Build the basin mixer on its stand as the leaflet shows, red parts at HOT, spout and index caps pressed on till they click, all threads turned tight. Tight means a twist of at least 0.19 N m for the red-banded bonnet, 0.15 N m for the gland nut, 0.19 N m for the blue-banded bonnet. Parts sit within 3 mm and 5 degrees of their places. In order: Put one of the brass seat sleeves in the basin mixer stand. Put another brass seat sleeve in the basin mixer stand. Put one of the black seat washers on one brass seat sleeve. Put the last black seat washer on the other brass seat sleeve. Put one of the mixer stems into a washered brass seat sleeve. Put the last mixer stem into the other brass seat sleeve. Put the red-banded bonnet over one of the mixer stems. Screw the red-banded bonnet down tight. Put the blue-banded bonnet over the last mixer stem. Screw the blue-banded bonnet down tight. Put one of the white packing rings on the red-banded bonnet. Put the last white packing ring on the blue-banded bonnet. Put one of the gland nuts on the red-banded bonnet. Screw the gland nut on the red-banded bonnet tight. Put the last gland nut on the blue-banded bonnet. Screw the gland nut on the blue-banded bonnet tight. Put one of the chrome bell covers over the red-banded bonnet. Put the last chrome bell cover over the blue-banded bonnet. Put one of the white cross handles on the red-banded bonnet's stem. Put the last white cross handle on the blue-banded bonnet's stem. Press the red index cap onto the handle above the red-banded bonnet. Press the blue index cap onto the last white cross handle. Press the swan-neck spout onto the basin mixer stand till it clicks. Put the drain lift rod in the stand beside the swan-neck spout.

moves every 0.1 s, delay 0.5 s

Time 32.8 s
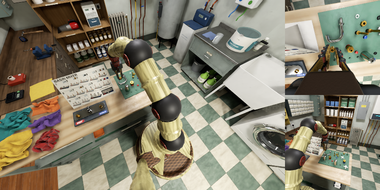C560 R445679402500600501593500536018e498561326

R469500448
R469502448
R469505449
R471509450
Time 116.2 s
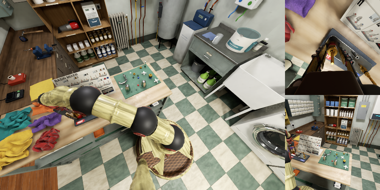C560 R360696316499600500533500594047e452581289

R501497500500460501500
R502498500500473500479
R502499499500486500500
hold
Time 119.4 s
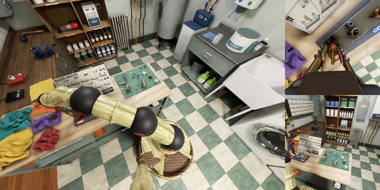C560 R360696316500600500597501477037e452581289

hold
hold
hold
hold
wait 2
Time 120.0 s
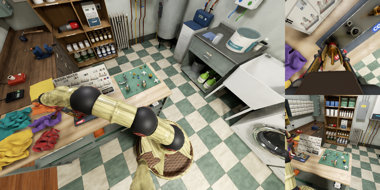C560 R360696316499600500597501476038e452581289

Re492505501
hold
hold
R502485499
R502471499
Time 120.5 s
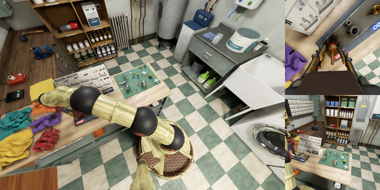C560 R359696316499600500597501474047e452581289

R501454499
R503448500
R506453504500498500500
R514467509500496499500
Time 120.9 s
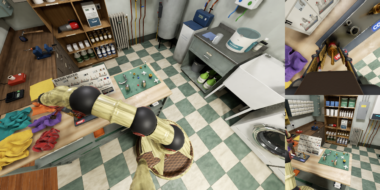C560 R359696316499600500596501474047e451581289

R528478519500492499500
R542484529500488500500
R552490535499486500500
R554494536500486499500
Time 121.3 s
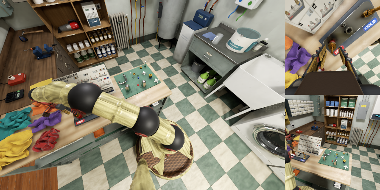C560 R360679316499600500597501474047e456573288

R554499536500486499500
R553502536500485499500
R553504536500485499500
R553504536501486499500
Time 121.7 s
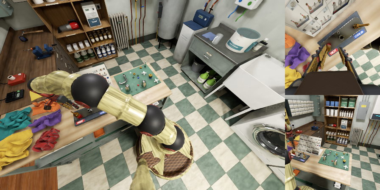C560 R371669324499600500599501486047e466563291

R554504536501486499500
R554504536500485500500
R553506536500485500500
R553507537501486499500
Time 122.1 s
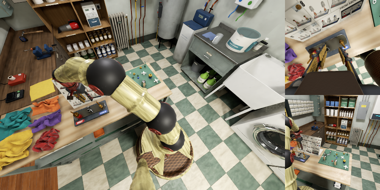C560 R393669340499600500600501508047e478555296

R553507537501486499500
R553506536500485499500
R553506536501485499500
R553507536501485499500
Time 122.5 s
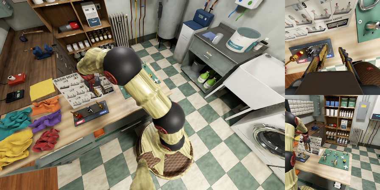C560 R416672356499600500596501530047e490550301

R553507536501486500500
R553508536501486500500
R554507537501485499500
R553507537500485499500
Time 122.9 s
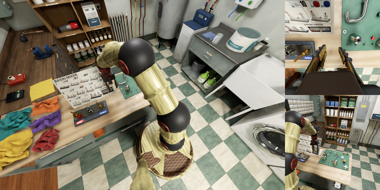C560 R442676374499600499585501552047e501549309

R553507537500486499500
R553506537501486499500
R553506536501485500500
R553505537501485500500
